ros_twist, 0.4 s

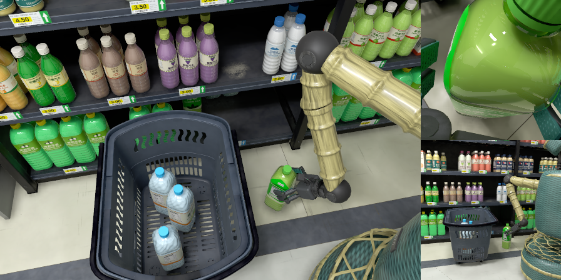R 524 -214 179, 75 -6 -66, -7 -100 1, 112. Camera 417 471 1353, 32 -48 -81, -83 -56 0

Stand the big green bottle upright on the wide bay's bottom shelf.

twist: {linear: {x: 0.015, y: 0.000, z: -0.085}, angular: {x: -0.01, y: -0.42, z: 0.13}}
gripper: {position: 0.112}
